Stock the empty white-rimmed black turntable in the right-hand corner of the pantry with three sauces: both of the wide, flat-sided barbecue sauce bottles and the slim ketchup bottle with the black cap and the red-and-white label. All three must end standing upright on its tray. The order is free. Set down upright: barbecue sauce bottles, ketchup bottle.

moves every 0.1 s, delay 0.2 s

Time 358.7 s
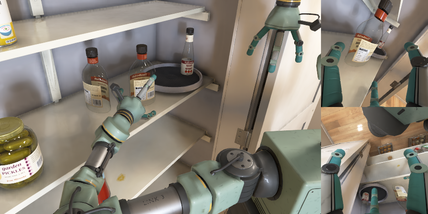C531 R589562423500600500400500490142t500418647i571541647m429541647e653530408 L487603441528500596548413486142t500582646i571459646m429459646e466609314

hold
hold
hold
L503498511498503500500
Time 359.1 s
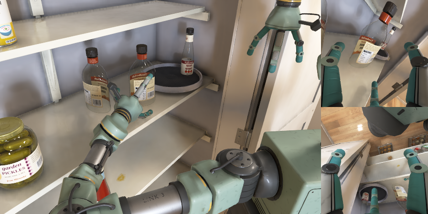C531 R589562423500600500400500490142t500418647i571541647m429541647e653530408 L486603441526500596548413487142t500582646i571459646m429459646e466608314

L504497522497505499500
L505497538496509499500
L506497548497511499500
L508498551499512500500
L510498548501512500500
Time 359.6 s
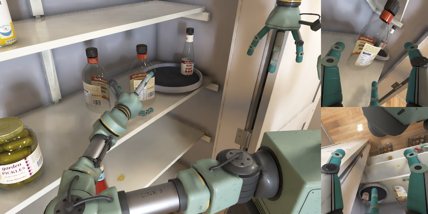C531 R589562422500600500400500490142t500418647i571541647m429541647e653530408 L487603448532503595546412487142t500582646i571459646m429459646e462607325

L510498539503510500500
L510498529504508501500
L507497518
hold
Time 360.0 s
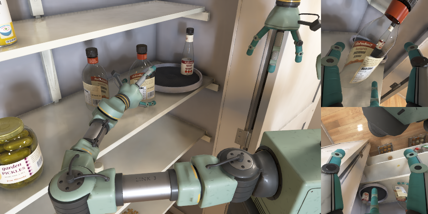C531 R589562423500600500400500490142t500418647i571541647m429541647e653530408 L490603462542502591544412482142t500582646i571459646m429459646e459609338

hold
L502498500501500500500
hold
hold
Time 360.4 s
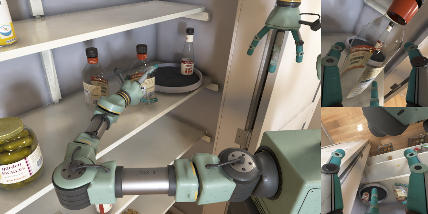C531 R589562423500600500400500490142t500418647i571541647m429541647e653530408 L491603466546500589544413477142t500582646i571459646m429459646e459609344

hold
hold
Lt500495500i496502500m504502500
Lt500487500i489506500m511506500
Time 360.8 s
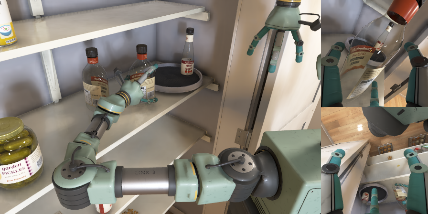C531 R589562423500600500400500490142t500418647i571541647m429541647e653530408 L491603466546500589544413477142t500582646i571459646m429459647e459609344

Lt500487500i489506500
Lt500490500i490506500m510505500
Lt500494500i490506500m510506500
Lt500496500i490506500m510506500
Lt500496500i490506500m510506500
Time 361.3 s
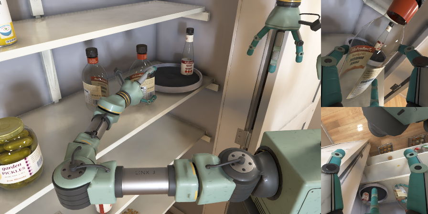C531 R589562423500600500400500490142t500418647i571541647m429541647e653530408 L491603466546500589544413477118t500567647i558467647m442466647e459609344

Lt500494500i490506500m510506500
Lt500492500i501499500m499499500
Lt500491500
Lt500502500i495503500m504501500
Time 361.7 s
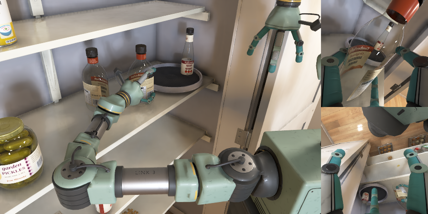C531 R589562423500600500400500490142t500418647i571541647m429541647e653530408 L491603466546500589544413477099t500561647i548473647m451473647e459609344

Lt500501501i489506500m510505500
Lt500497500i485509499m515508499
Lt500494500
Lt500494500m511503499
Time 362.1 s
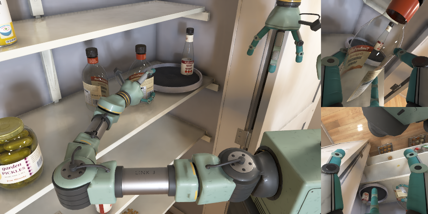C531 R589562423500600500400500490142t500418647i571541647m429541647e653530408 L491603466546500589544413477096t500559647i547473647m452474647e459609344

Lm509501500
Li487507499
Li488508499m509500500
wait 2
L502490499503500500500t500495500i487509499m510501499
L503481501506500501500t500494500i486509499
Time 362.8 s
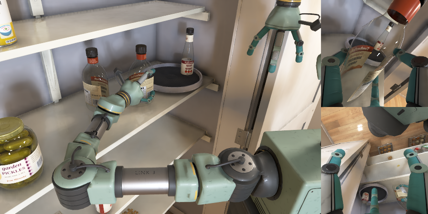C531 R589562423500600500400500490142t500418647i571541647m429541647e653530408 L491603466546500589544413477092t500557647i547474647m455477647e459609344

L505469507508499501500
L509462515508499501500m510500499
L514463528507498501500i486510499
L519469541505497501500
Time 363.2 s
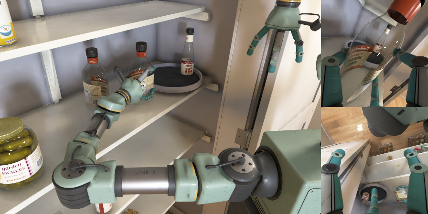C531 R589562423500600500400500490142t500418647i571541647m429541647e653530408 L492599467546496589544414473091t500556647i547474647m456477647e459608345

L522480552503496500500i487510499
L524488559500496500500
L524495562498496499500
L523497563497497499500
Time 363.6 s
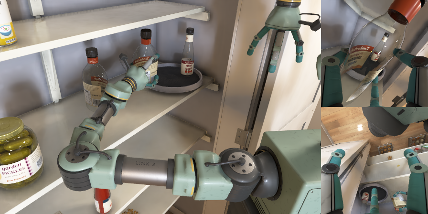C531 R589562423500600500400500490142t500418647i571541647m429541647e653530408 L497589480543491590546417469091t500556647i548474647m456476647e459604361

L521498563496497499500
L519498564496497500500
L517498565496497500500
L516499565496498500500
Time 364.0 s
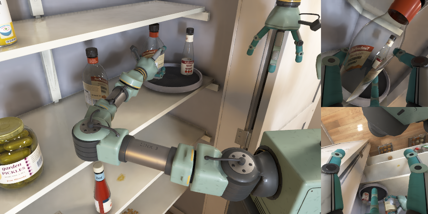C531 R589562423500600500400500490142t500418647i571541647m429541647e653530408 L504589500540493591546415474091t500556647i548474647m456476647e464599380

L515502565496498500500
L514505562
L512508554497498500500e533503553
L510510544e530506544
